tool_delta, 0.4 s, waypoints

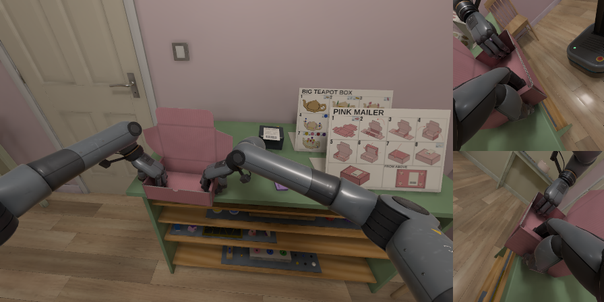R -45 498 470, -7 100 2, -98 -8 18, 7, tips 16 38 121, 25 61 122, 6 63 123, -14 64 120. L -274 504 492, -16 99 2, -98 -16 10, 4, tips 13 -35 122, 24 -55 123, 6 -57 122, -13 -57 120. Base. Camera 1322, 0 57 82, 100 0 0

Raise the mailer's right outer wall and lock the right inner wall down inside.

R499496498486501501493t503522492i499486496m500492498r500497499 L500498507500500500497t506472488i499511495m500503499r500504498 B500500500
